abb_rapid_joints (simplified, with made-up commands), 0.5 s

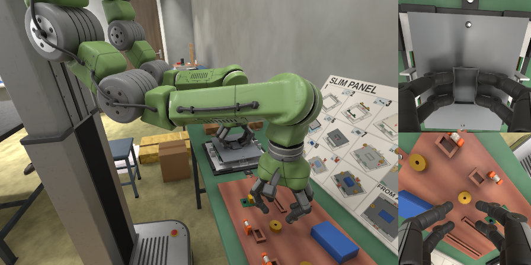R joints 23 -4 35 64 147 115 -22, 478 -340 56, 6 8 -100, -78 62 0, 34, tips 18 -25 147, 18 25 146, -18 25 146, -18 -25 146. L joints -27 5 19 70 143 112 -2, 457 3 25, 1 0 -100, 99 13 1, 32, tips 19 25 130, 18 -23 130, -18 -23 130, -18 24 130. Torso joints 831. Base. Camera 303 -667 411, 3 91 -42, 99 -7 -8
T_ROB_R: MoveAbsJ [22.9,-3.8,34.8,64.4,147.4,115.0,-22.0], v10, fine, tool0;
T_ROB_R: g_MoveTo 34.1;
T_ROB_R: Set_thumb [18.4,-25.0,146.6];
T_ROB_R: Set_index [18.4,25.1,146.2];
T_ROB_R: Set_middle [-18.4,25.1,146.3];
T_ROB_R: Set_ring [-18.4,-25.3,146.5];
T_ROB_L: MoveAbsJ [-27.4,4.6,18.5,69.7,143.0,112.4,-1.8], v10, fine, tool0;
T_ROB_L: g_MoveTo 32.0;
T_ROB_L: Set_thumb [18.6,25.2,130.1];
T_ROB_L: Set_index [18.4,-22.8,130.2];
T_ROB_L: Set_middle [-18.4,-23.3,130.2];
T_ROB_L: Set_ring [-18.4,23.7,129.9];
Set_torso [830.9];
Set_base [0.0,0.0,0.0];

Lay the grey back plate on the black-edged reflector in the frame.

T_ROB_R: g_MoveTo 34.3;
T_ROB_R: Set_thumb [18.4,-25.1,146.6];
T_ROB_R: Set_index [18.4,24.7,146.1];
T_ROB_R: Set_middle [-18.4,25.0,146.3];
T_ROB_R: Set_ring [-18.4,-25.2,146.4];
T_ROB_L: MoveAbsJ [-27.4,5.4,16.9,68.3,144.6,109.3,-0.3], v30, fine, tool0;
T_ROB_L: g_MoveTo 16.9;
T_ROB_L: Set_thumb [18.6,24.2,129.4];
T_ROB_L: Set_index [18.4,-18.9,128.7];
T_ROB_L: Set_middle [-18.4,-19.2,128.6];
T_ROB_L: Set_ring [-18.4,18.7,127.6];
Set_base [-0.2,-0.1,0.0];
